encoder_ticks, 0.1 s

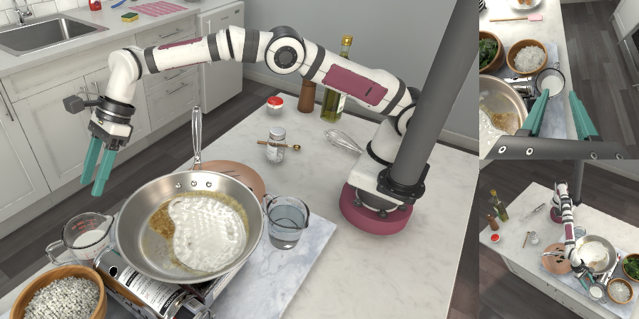R joints -37 59 43 10 68 108, 457 461 1112, 5 54 -84, 98 -17 -5, 40. Camera -57 698 1566, 44 -65 -62, -82 -58 2
1632,2725,2535,2159,2820,3275,40

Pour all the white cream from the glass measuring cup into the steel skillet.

1619,2767,2526,2201,2732,3375,40
